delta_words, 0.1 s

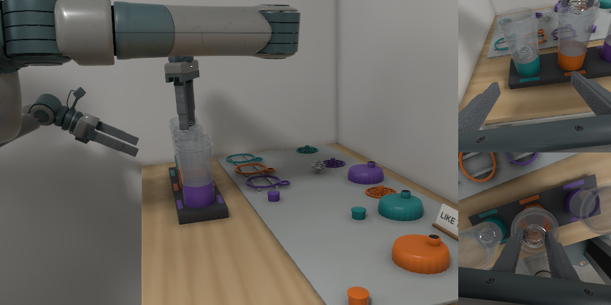R -129 225 1155, 0 100 -1, -27 -1 -96, 39. L -302 295 1236, 85 50 17, 19 0 -98, 128. Base. Camera 427, -2 26 96, 100 7 0

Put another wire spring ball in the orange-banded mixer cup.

R down 35 tipaway 0 close 5 L right 0 tipaway 0 B500500500
